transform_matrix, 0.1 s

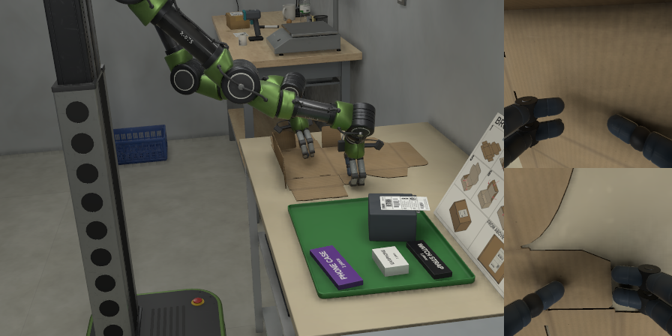R 650 -171 822, 0 9 -100, 0 -100 -9, 44, tips 0 -31 130, 12 30 130, -12 30 130. L 551 11 832, 15 -42 -90, 6 91 -41, 39, tips 0 26 127, 12 -30 131, -12 -29 131. Base. Camera 210 -1882 1589, 8 92 -38, 99 -11 -5
right matrix: 1.000 -0.003 -0.002 0.650 -0.003 -0.996 0.086 -0.171 -0.002 -0.086 -0.996 0.822; gripper: 0.044; thumb: 0.000 -0.031 0.130; index: 0.012 0.030 0.130; middle: -0.012 0.030 0.130
left matrix: -0.987 0.060 0.148 0.551 -0.007 0.909 -0.417 0.011 -0.160 -0.413 -0.897 0.832; gripper: 0.039; thumb: 0.000 0.026 0.127; index: 0.012 -0.030 0.131; middle: -0.012 -0.029 0.131
base: 0.000 0.000 0.000

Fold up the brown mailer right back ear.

right matrix: 1.000 -0.002 -0.005 0.651 -0.002 -0.996 0.087 -0.165 -0.005 -0.087 -0.996 0.819; index: 0.012 0.030 0.131
left matrix: -0.988 0.063 0.139 0.550 -0.004 0.898 -0.440 0.008 -0.153 -0.435 -0.887 0.817; gripper: 0.060; thumb: 0.000 0.049 0.135; middle: -0.012 -0.029 0.130
